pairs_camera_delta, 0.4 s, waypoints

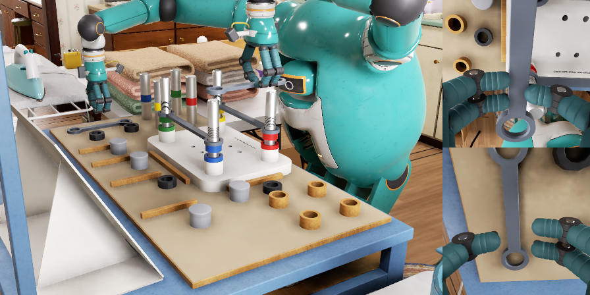R -349 -103 1561, 0 94 35, 52 30 -80, 27, tips 0 -23 130, 12 22 131, -12 21 131. L 80 -131 1176, 0 93 36, -50 -31 81, 12, tips 0 16 129, 12 -13 131, -12 -13 131. Base. Camera 516, 0 -94 -35

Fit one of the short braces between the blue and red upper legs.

R: position x=+2 y=+32 z=+18 rotation rx=-0.1 ry=+0.0 rz=+0.2 grip=-1 thumb thumb_x=+0 thumb_y=+0 thumb_z=+0 index index_x=+0 index_y=+0 index_z=+0 middle middle_x=+0 middle_y=+1 middle_z=+1 | L: position x=-7 y=+11 z=+31 rotation rx=+0.7 ry=+0.0 rz=+0.2 grip=-12 thumb thumb_x=+0 thumb_y=-22 thumb_z=-16 index index_x=+0 index_y=+20 index_z=-13 middle middle_x=+0 middle_y=+20 middle_z=-13
